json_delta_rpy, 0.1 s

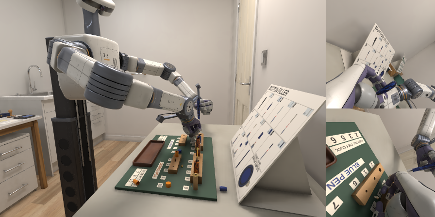R 520 -26 815, 34 4 -94, -12 99 0, 9, tips 17 30 106, 18 65 107, 6 43 74, -10 40 66, -22 39 60. L 536 95 957, -39 -92 0, -92 39 -1, 10, tips 15 -35 124, 24 -59 125, 6 -60 125, -10 -43 56, -22 -42 51. Base. Camera 570 -825 1121, -22 96 -18, 97 22 -3

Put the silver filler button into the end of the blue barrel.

{"right": {"position": {"x": -0.4, "y": 0.1, "z": -2.1}, "grip": 0.09}, "left": {"grip": 0.00}}
